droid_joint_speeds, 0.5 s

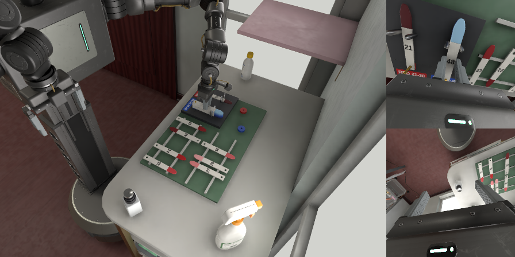R joints 133 28 -94 138 -70 37 -154, 340 -160 404, 0 0 -100, 0 100 0, 110. L joints 92 56 -123 111 -60 -10 -29, 424 402 67, 0 0 -100, 17 -99 0, 20. Torso joints 903. Base. Camera 908 -328 952, -39 51 -77, 78 63 2

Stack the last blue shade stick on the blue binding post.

[0.00, 0.00, 0.00, 0.00, 0.00, 0.00, 0.00, 0.00, 0.00, -0.01, 0.00, 0.00, 0.00, 0.00, 0.00, 0.68, 0.000, 0.000, 0.000, 0.000]
